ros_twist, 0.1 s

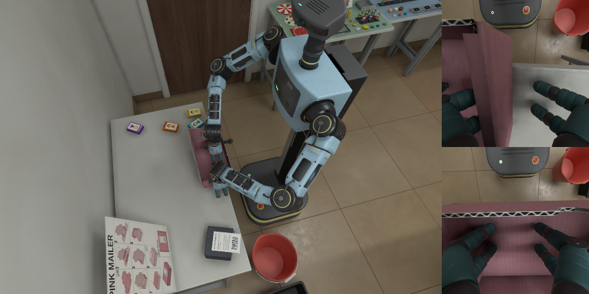R 403 -27 817, 0 0 -100, 3 100 0, 55, tips 19 -36 131, 19 35 131, -19 38 131, -19 -38 131. L 426 133 808, -1 -15 -99, 1 99 -15, 41, tips 19 30 115, 19 -27 112, -19 -28 113, -19 30 115. Base. Camera 542 646 2016, -13 -51 -85, -97 26 -1

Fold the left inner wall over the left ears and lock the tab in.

right_twist: {linear: {x: 0.000, y: 0.000, z: 0.000}, angular: {x: 0.00, y: 0.00, z: 0.00}}
right_gripper: {position: 0.043}
right_thumb: {thumb_x: 0.000, thumb_y: 0.055, thumb_z: -0.005}
right_index: {index_x: 0.000, index_y: -0.070, index_z: -0.015}
right_middle: {middle_x: 0.000, middle_y: -0.067, middle_z: -0.010}
right_ring: {ring_x: 0.000, ring_y: 0.060, ring_z: -0.010}
left_twist: {linear: {x: 0.001, y: -0.018, z: -0.004}, angular: {x: -0.28, y: -0.01, z: 0.00}}
left_gripper: {position: 0.019}
left_thumb: {thumb_x: 0.000, thumb_y: 0.013, thumb_z: -0.010}
left_index: {index_x: 0.000, index_y: -0.042, index_z: 0.011}
left_middle: {middle_x: 0.000, middle_y: -0.036, middle_z: 0.005}
left_ring: {ring_x: 0.000, ring_y: 0.029, ring_z: -0.006}
cmd_vel: {linear: {x: 0.000, y: 0.000}, angular: {z: 0.00}}
